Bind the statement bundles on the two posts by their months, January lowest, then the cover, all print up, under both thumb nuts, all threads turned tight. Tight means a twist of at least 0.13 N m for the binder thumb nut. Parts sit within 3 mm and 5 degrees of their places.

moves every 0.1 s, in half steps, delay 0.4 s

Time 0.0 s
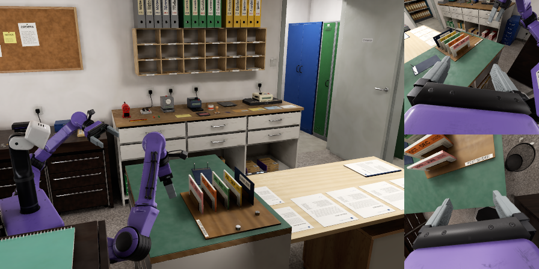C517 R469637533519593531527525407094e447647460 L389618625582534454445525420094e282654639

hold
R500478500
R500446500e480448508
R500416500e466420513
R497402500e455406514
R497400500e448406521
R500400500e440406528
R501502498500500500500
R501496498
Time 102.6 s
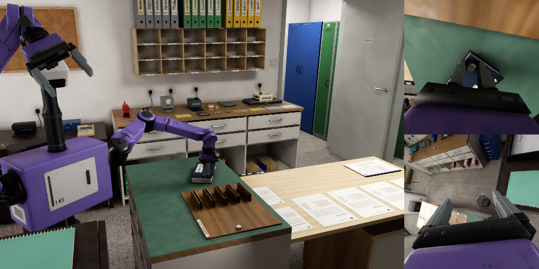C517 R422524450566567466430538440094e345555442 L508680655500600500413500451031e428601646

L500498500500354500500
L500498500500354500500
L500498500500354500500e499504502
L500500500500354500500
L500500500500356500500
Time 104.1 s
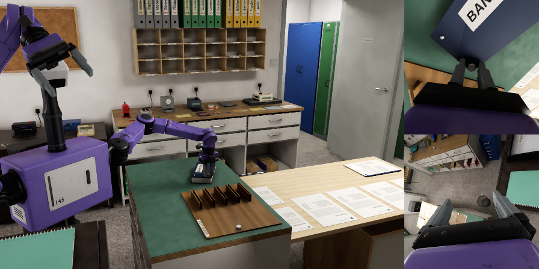C517 R422524450566567466430538440094e345555442 L508680655500600500576500565031e427605647

L498500499500618500500
L498500499500642500500e505486496
L498500499500646500500
L498500499500646500500
L498500499500646500500
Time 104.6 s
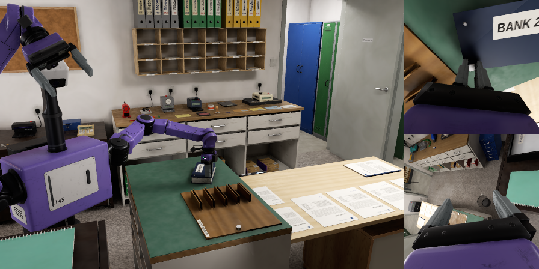C517 R422524450566567466430538440094e345555442 L508680655500600500562500578019e427605648

L500500500501646498500e501492498
L500500500501646498500
L500500500501646498500
L500500500501646498500
L500500500500646500500e504494498
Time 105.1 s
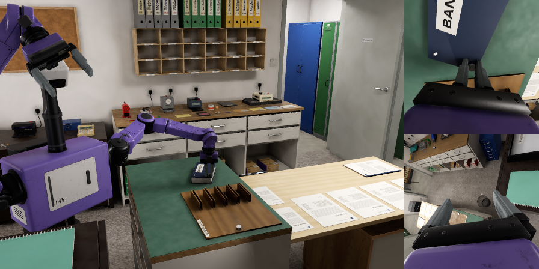C517 R422524450566567466430538440094e345555442 L508680655500600500598500478019e428603647

L500500500500644500500
L500500500500644500500
L500500500500646500500e501494498
L500500500500646500500
L500500500500646500500e502490497
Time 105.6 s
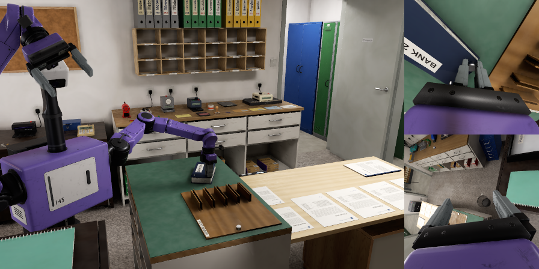C517 R422524450566567466430538440094e345555442 L508680655500600500524500403019e428602647

L500500500500646500500
L500500500500646500500
L500500500500646500500e501494498
L500500500500646500500
L500500500500646500500
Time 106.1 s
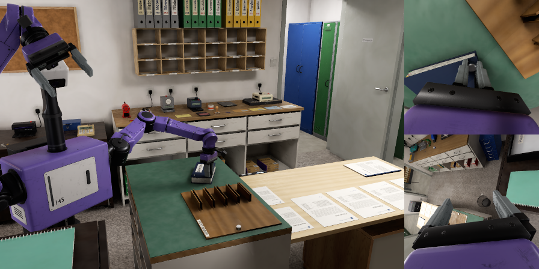C517 R422524449566567466430538440094e345555442 L508680655500600500423500436019e429601646

L500500500500646500500e501496498
L500500500500638500500
L500500500500596500500
L500500500500548500500
hold
